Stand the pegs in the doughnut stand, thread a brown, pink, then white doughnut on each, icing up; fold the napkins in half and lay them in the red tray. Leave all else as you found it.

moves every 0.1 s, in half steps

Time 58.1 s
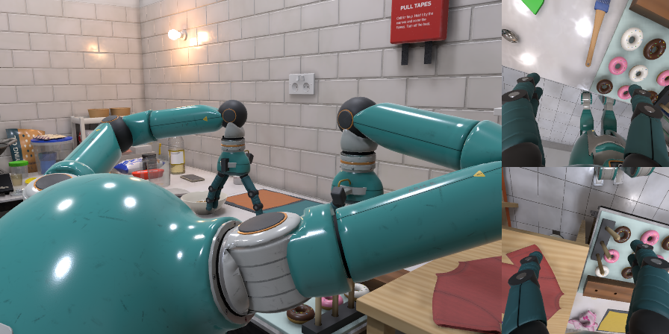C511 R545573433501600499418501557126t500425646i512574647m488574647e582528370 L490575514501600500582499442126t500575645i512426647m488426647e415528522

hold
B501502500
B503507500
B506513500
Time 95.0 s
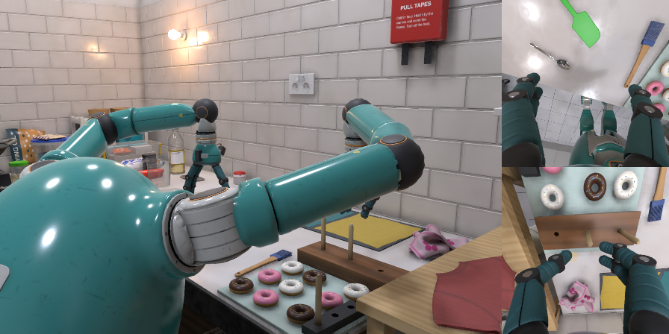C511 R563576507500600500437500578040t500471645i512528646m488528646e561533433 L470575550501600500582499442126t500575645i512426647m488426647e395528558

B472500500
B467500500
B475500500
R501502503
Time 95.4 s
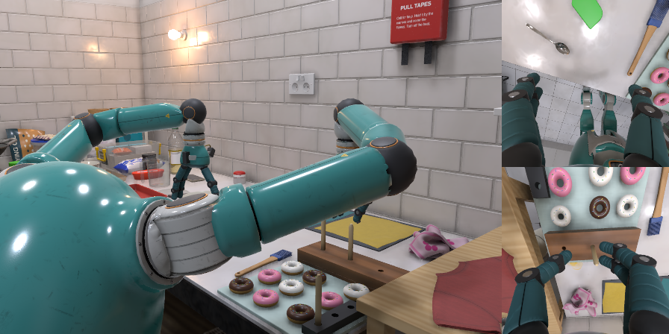C511 R556576497500600500437500578040t500471645i512528646m488528646e554533423 L463574540501600500582499442126t500575645i512426647m488426647e388528548

hold
hold
hold
hold
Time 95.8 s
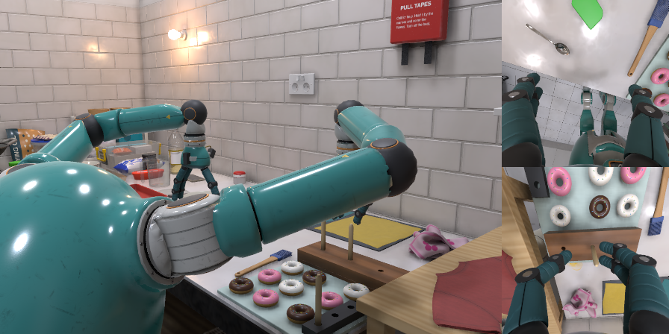C511 R556576497500600500437500578040t500471645i512528646m488528646e554533423 L463575540501600500582499442126t500575645i512426647m488426647e388528548

hold
hold
hold
hold
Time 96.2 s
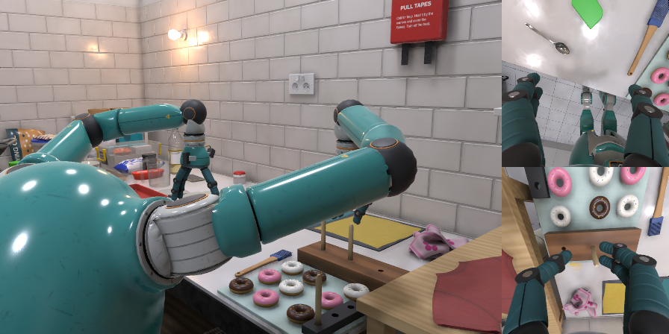C511 R556576497500600500437500578040t500471645i512528646m488528646e554533423 L463575540501600500582499442126t500575645i512426647m488426647e388528548

R495500490t500502500i500498500m500498500
R490500480t500505500i500496500m500496500
R487500470i500496500m500496500
R485500463t500501500i500499500m500499500
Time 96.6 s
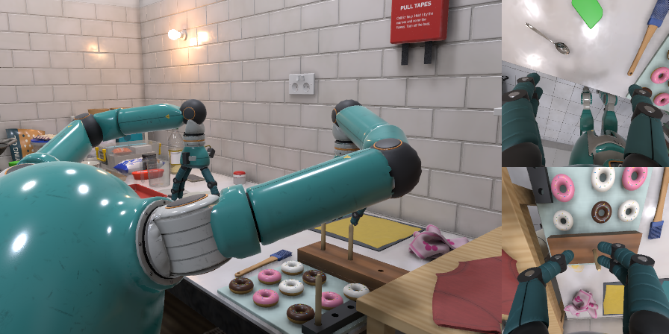C511 R554576493500600500437500578033t500475645i512525646m488525646e555533419 L463575540501600500582499442126t500575645i512426647m488426647e388528548

R481500456t500504499i500496500m500497500
R477500448t500501500i500499500m500499500
R474500440t500505499i500497499m500497499
R469500435t500499500i500500501m500499500
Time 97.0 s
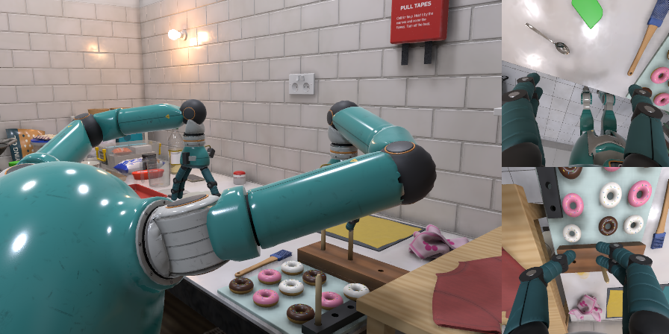C511 R550576482500600501437500578028t500477645i512523646m488523646e556533409 L463575540501600500582499442126t500575645i512426647m488426647e388528548

R467500430t500498501i500500501
R466500425
R467500423
R467500423
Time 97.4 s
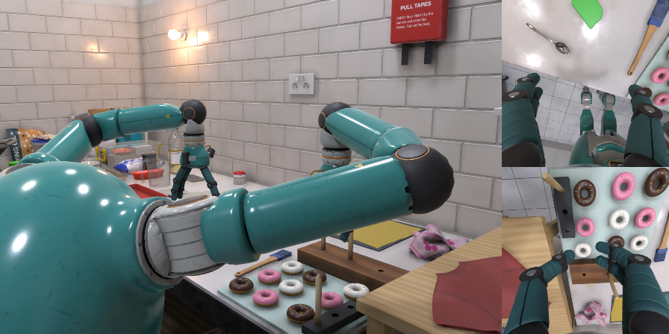C511 R542576466500600501437500578030t500476646i512523647m488523646e555532393 L463575540501600500582499442126t500575645i512426647m488426647e388528548

R466500425
R466500425
R468502426
R467506428
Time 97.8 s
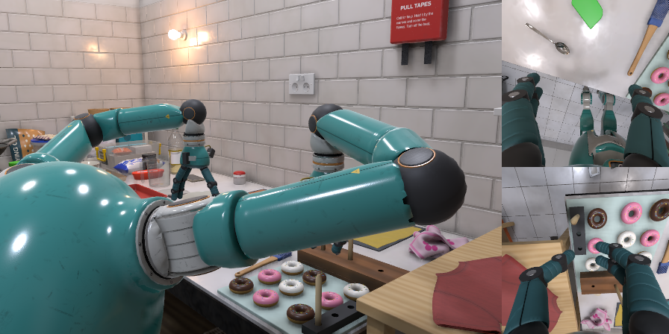C511 R535576450500600501437499578030t500475646i512523647m488523646e551530377 L463575540501600500582499442126t500575645i512426647m488426647e388528548

R475520443
R483536463
R493550483
R497554495
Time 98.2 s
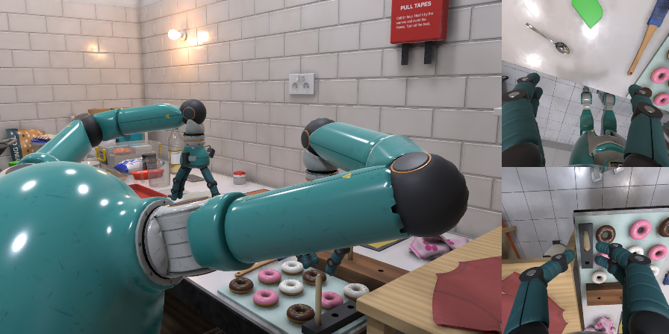C511 R531583441500600501437499578030t500475646i512523647m488523646e546530367 L463575540501600500582499442126t500575645i512426647m488426647e388528548

R500552500
R500546500
R500536500
R500528500
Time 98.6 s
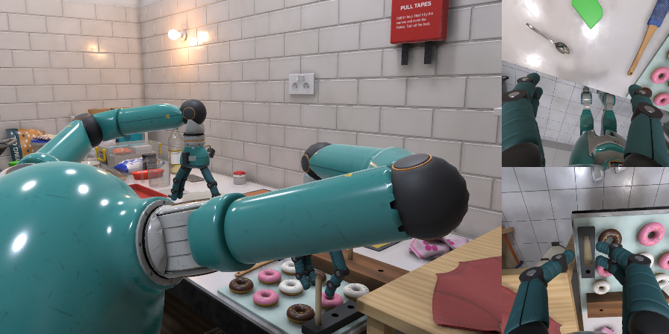C511 R531592441500600500437500578030t500475646i512523647m488523646e546531367 L463575540501600500582499442126t500575645i512426647m488426647e388528548

R499520502
R502512501
R500506500
hold
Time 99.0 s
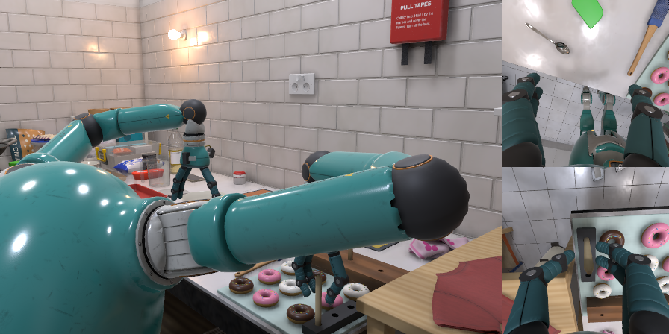C511 R531596441500600500437499578030t500475646i512523647m488523646e547531368 L463575540501600500582499442126t500575645i512426647m488426647e388528548

hold
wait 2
Rt500506500i500494500m500496501
hold
Rt500506499i500494499m500495500
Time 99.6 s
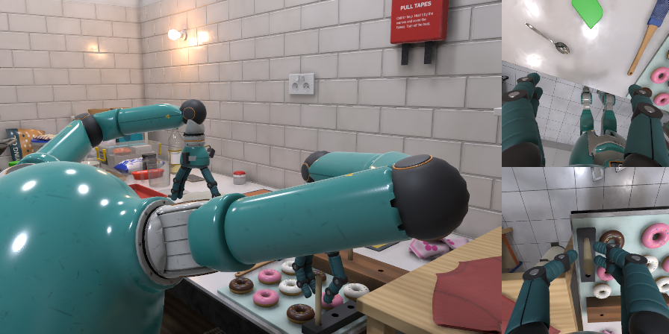C511 R531596441500600500437499578021t500480646i512518647m488520647e547531368 L463575540501600500582499442126t500575645i512426647m488426647e388528548

Rt500506500i500494500m500494500
Rt500505500i500494500m500494500
Rt500505500i500495500m500495500
Rt500505500i500494500m500494500
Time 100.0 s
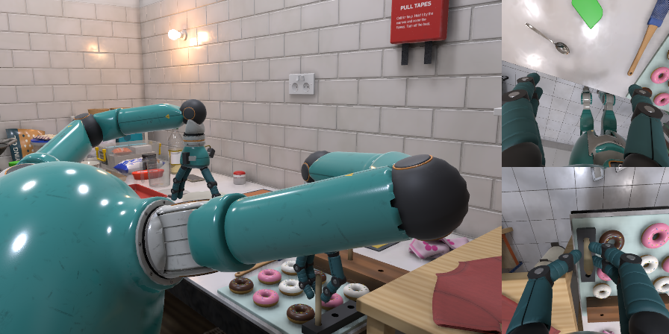C511 R531596441500600500437499578009t500486646i512512647m488513647e547531368 L463575540501600500582499442126t500575645i512426647m488426647e388528548

Rt500505500i500494500m500494500
Rt500505500i500494500m500494500
Rt500503500i500494500m500494500
Rt500503498i500497498m500497498
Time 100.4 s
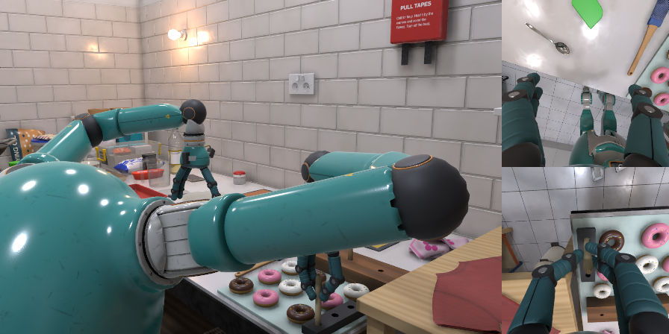C511 R531596441500600500437499578001t500489646i512507648m488509648e547531368 L463575540501600500582499442126t500575645i512426647m488426647e388528548

Rt500506497i500495497m500495497
Rt500510495i500493496m500493496
hold
Rt500509496
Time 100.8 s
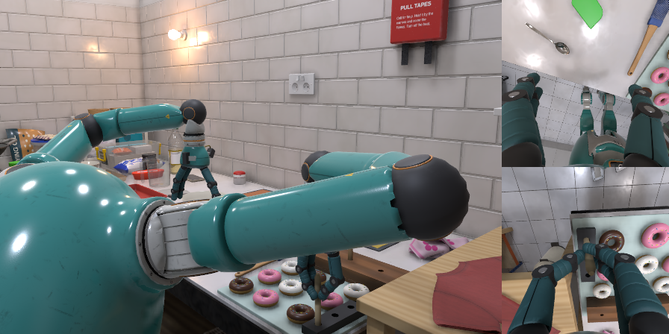C511 R531596441500600501437499578000t500492645i512504645m488508646e547531368 L463575540501600500582499442126t500575645i512426647m488426647e388528548

Rt500506498i500497499
Rt500505498i500499499m500495498
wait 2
R500496500
R500492500
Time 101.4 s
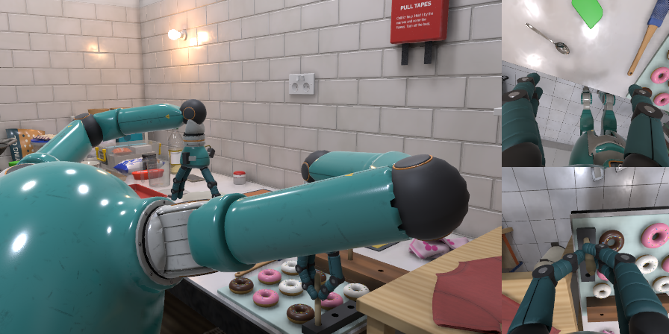C511 R531596441500600500437499578000t500492645i512504645m488509647e547531368 L463575540501600500582499442126t500575645i512426647m488426647e388528548

R500490500
R500490500
R500490500
R500492500
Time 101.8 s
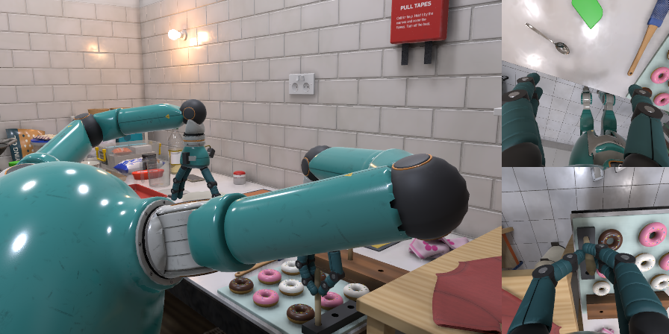C511 R531594441500600501437499578000t500492645i512504645m488509647e546531367 L463575540501600500582499442126t500575645i512426647m488426647e388528548

hold
R500498500
hold
hold
R500492500
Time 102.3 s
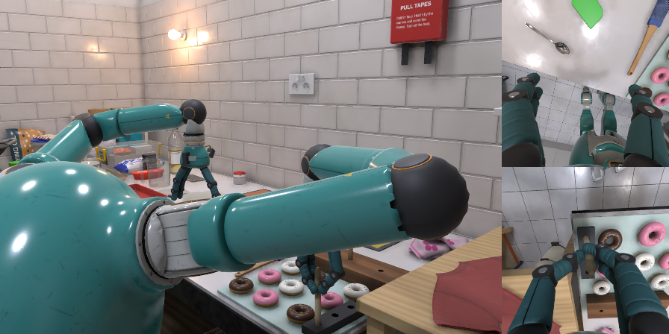C511 R531593441500600501437499578000t500492645i512504645m488509647e546531367 L463575540501600500582499442126t500575645i512426647m488426647e388528548

R500484500
R500476500
R500470500
R502462501
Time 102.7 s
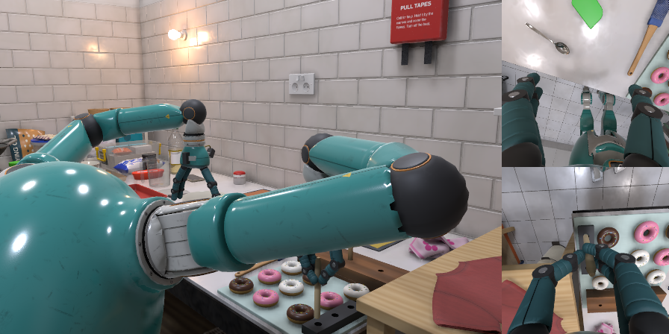C511 R531587441500600501437499578000t500492645i512504645m488509647e546530367 L463575540501600500582499442126t500575645i512426647m488426647e388528548

R505460504
R514468515
R526480530
R540490543500500500500
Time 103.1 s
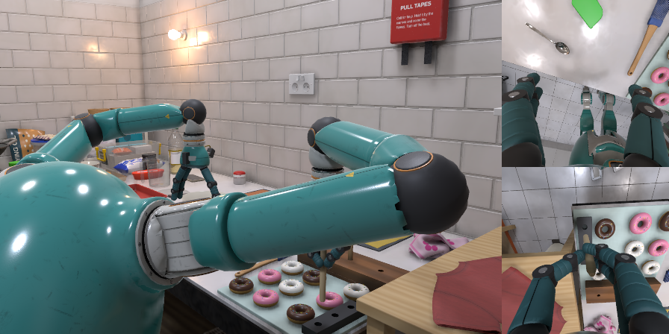C511 R535581445499600501437499578000t500492645i512504645m488509647e548530371 L463575540501600500582499442126t500575645i512426647m488426647e388528548

R550498553503500499500
R553500556e519504544
R553500556504500499500
R553498556t500507497i500497499m500493497
